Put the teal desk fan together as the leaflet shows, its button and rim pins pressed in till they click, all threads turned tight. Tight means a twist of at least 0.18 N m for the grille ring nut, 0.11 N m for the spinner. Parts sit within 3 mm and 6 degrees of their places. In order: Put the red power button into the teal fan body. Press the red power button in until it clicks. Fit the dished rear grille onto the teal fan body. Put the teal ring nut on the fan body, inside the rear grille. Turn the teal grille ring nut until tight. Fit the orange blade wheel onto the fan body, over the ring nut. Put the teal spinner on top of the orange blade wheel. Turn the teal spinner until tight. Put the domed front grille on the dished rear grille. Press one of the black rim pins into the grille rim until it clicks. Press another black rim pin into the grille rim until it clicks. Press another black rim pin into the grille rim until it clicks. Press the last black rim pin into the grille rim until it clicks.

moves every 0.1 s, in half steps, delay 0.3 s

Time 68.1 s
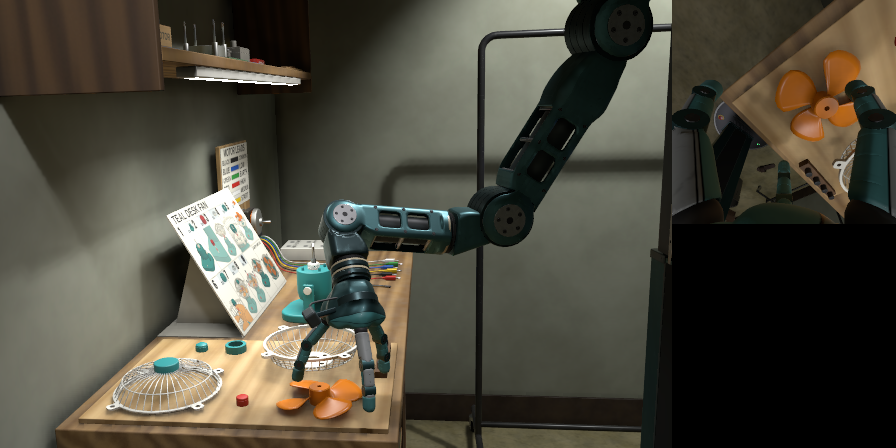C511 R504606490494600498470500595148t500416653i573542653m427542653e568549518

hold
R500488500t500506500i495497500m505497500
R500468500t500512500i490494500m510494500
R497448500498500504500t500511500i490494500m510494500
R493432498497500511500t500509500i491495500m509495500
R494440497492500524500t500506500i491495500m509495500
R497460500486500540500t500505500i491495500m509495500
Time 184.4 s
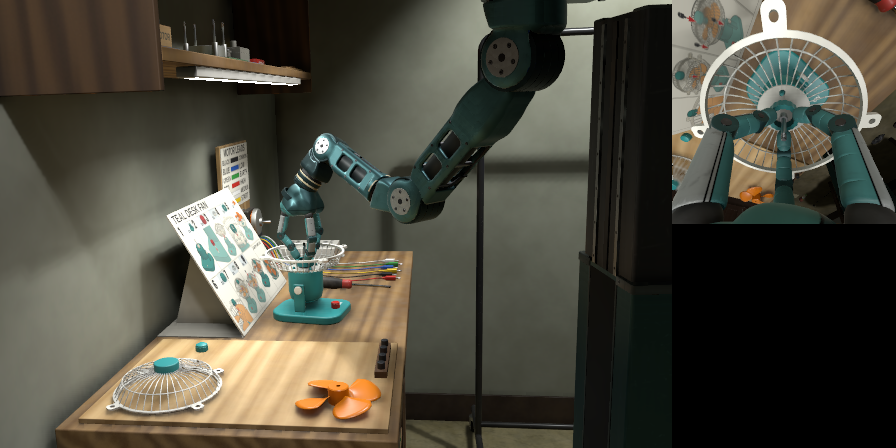C511 R481585617501600500600499498024t500481652i518510652m482511652e539547569

R500500500499394501500m518490490
R499506499500434500500i482490490
R499512499500486500500
R500514500500546500500t500512494i483490491m517490491
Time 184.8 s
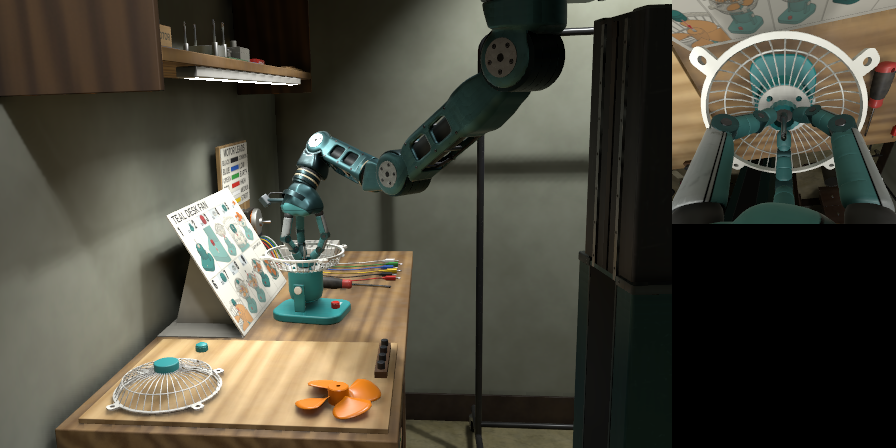C511 R481585617500600500566499575024t500481652i518510652m482511652e533534579

R500516500499592499500
R500516500499612499500
R500516500500616500500t500513494i481489490m518489490
R500516500500618500500t500514493i480489489m519489489
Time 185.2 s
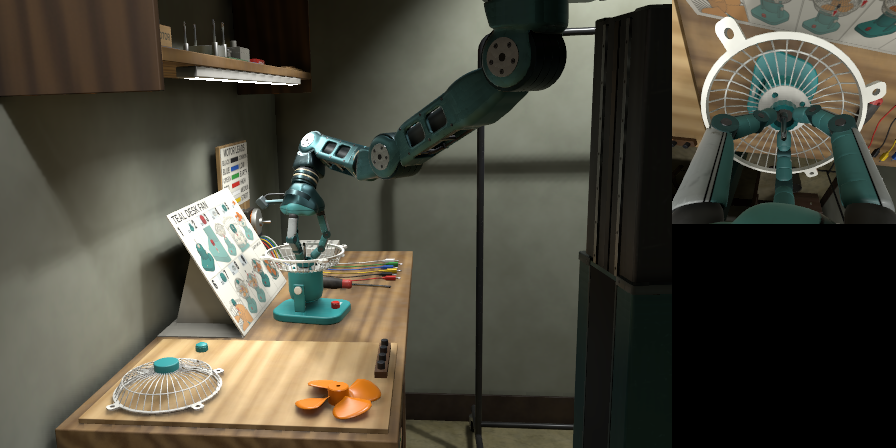C511 R481585617500600501554499584024t500481652i518510652m481511652e531530581

R499516499499618501500t500515493m520488489
R499516499501618501500
R499514499501610501500i480488488
R499506499500568503500
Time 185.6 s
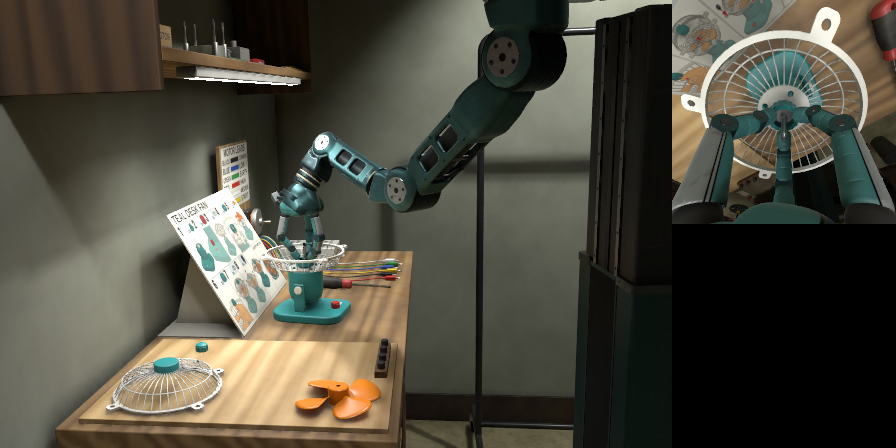C511 R481585617501600500599499515024t500481652i518510652m481511652e538545571

R497500500500516500500
R499498499500458500500
R500498500500412503500t500514493i481489489m519489489
R500498500500392503500
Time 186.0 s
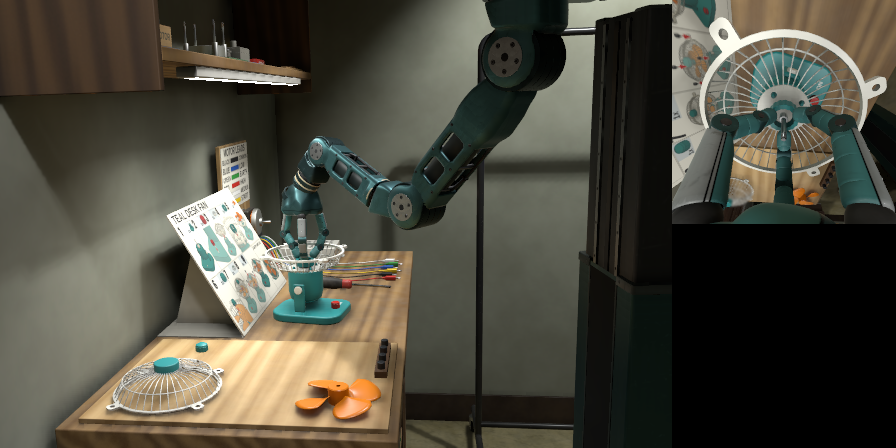C511 R481585617500600500585500447024t500481652i518510652m482511652e539551564

R500498500500386500500t500513494i482489490m518490490
R500498500500386500500
R500498500499386501500
R500498500499384501500i482490490
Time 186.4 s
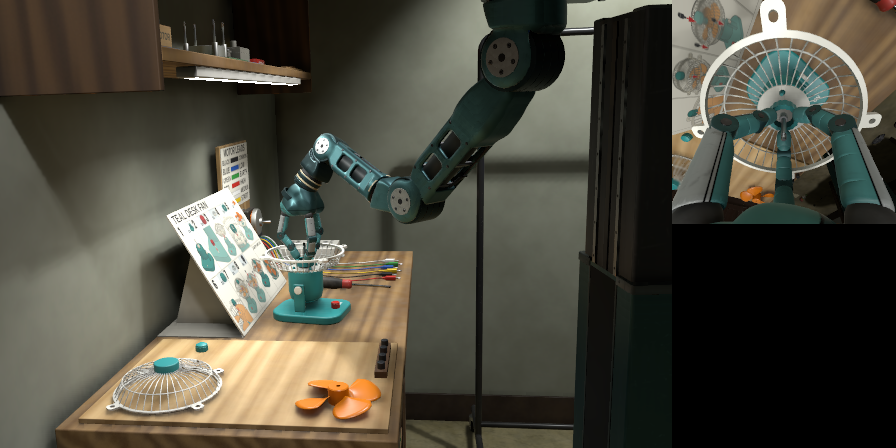C511 R481585617501600500599499487024t500481652i518510652m482511652e539547569

R500500500500394500500
R499506499500436500500
R499514499499486501500i483490491m517490491
R500516500500544500500
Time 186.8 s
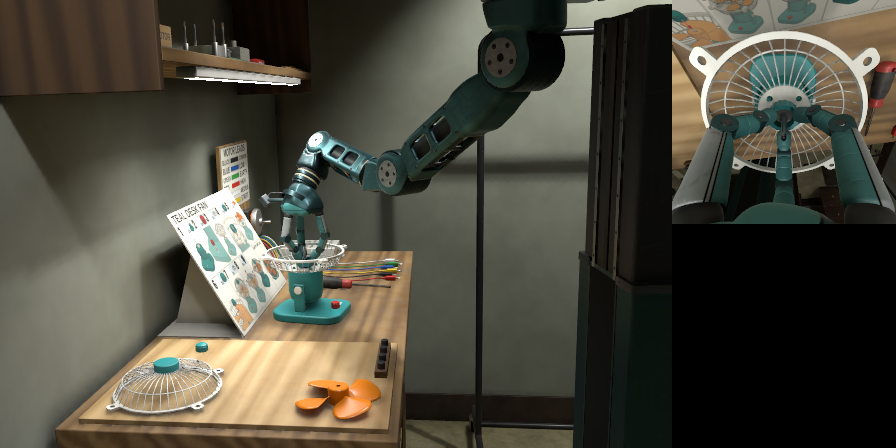C511 R481585617500600500566500575024t500481652i518510652m482511652e533534579

R500516500500590500500
R500516500499612499500
R500516500499618499500
R500516500500620500500
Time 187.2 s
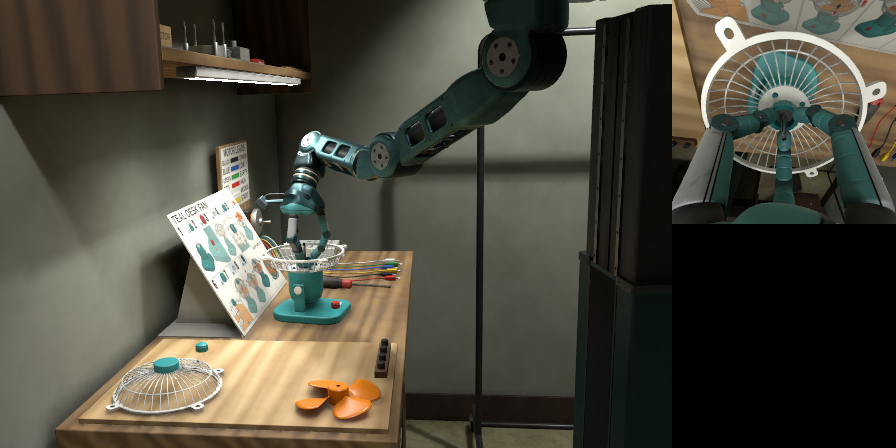C511 R481585617500600501555499584024t500481652i518510652m481511652e531530581

R499516499501618501500
R499516499501616501500
R499514499500610503500
R499508499500568503500
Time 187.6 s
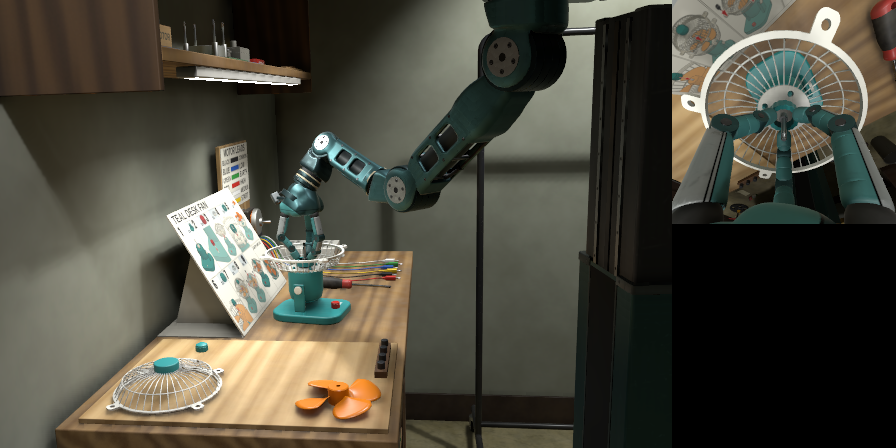C511 R481585617501600500599499515024t500481652i518510652m481511652e538545571

R497502500500516500500
R499500499500458500500
R500500500501414501500
R500500500500392503500
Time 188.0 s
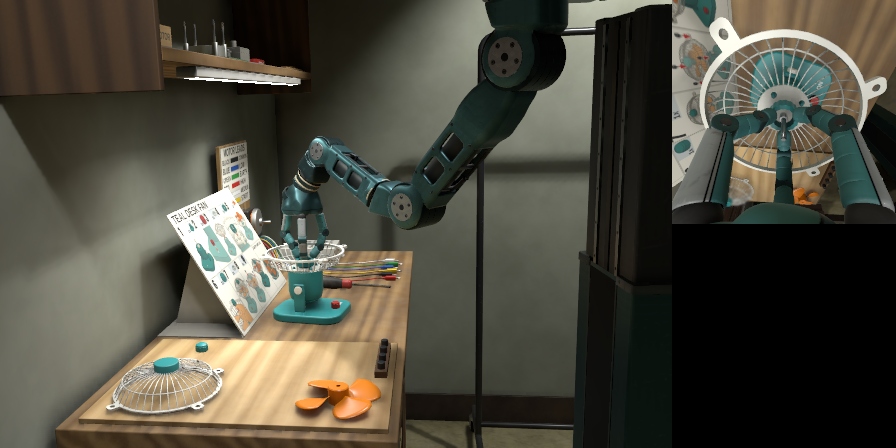C511 R481585617500600500585500447024t500481652i518510652m482511652e539551564

R500500500499386501500
R500500500500386500500
R500500500500384500500
R500500500499386501500t500512494m516491491
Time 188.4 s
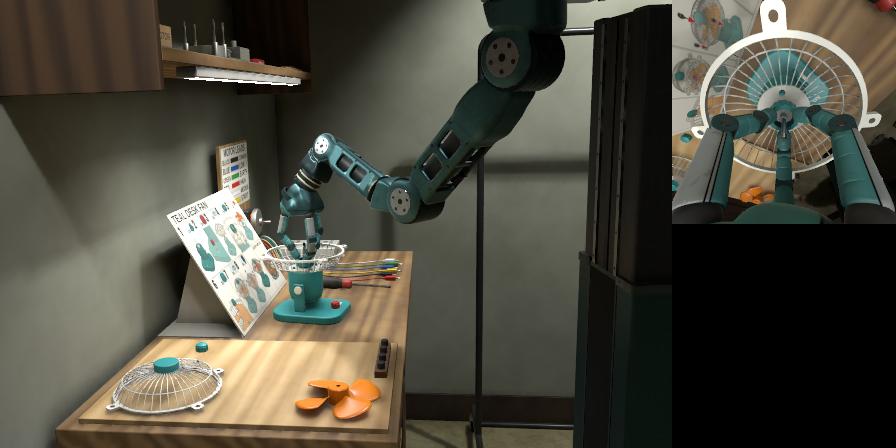C511 R481585617501600500600499498024t500481652i518510652m482511652e539547569

R500502500499394501500
R499508499500436500500
R499514499499488499500m517490491
R500516500499542499500t500513494i482490490
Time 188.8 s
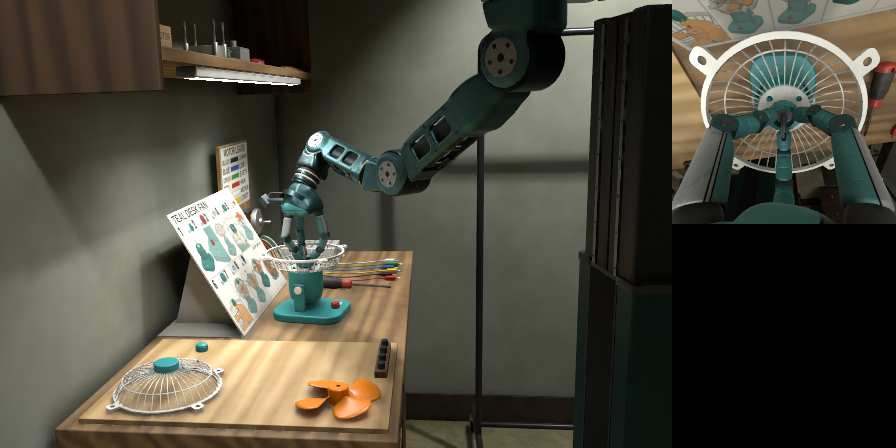C511 R481585617500600500566499575024t500481652i518510652m482511652e533534579

R500518500500586500500t500514493i480489489m520489489
R500518500500608500500t500515493
R500518500500616500500
R500518500499618501500
